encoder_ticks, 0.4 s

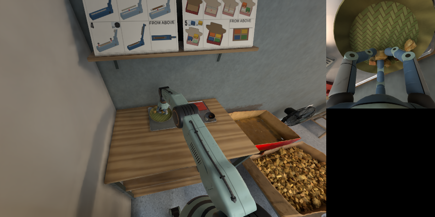R joints -6 73 34 0 59 -19, 728 84 34, 14 2 -99, 89 43 14, 23, tips 0 -19 146, 17 9 146, -17 10 146. Torso joints 311. Base. Camera 50 196 747, 71 -12 -70, -17 -99 0
1975,2878,2440,2044,2722,1829,23,0,-19,146,17,9,146,-17,10,146,311,0,0,2048

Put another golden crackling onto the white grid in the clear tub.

2006,2773,2585,2037,2682,1849,8,0,-15,144,11,6,143,-10,7,143,311,0,0,2048
